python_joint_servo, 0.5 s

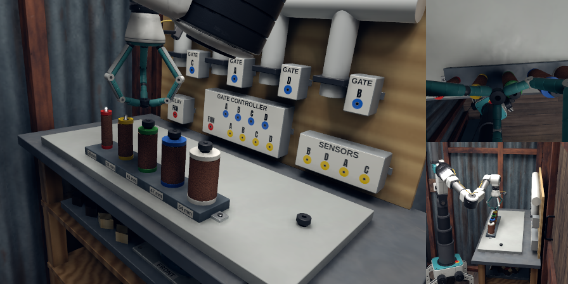R joints 34 66 -37 134 75 -103 -153, 417 -316 1006, 0 0 -100, -87 -49 0, 21, tips 0 -16 166, 15 9 167, -15 9 167. Torso joints 465. Base. Camera -221 -640 1196, 91 24 -32, 28 -96 7
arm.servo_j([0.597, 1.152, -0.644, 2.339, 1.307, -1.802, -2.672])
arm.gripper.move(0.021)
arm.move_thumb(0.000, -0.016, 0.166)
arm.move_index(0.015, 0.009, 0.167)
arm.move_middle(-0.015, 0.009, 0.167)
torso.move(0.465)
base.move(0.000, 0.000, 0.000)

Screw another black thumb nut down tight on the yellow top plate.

arm.servo_j([0.755, 1.083, -0.872, 2.334, 1.271, -1.764, -2.945])
arm.gripper.move(0.006)
arm.move_thumb(0.000, -0.011, 0.163)
arm.move_index(0.008, 0.005, 0.163)
arm.move_middle(-0.008, 0.004, 0.163)
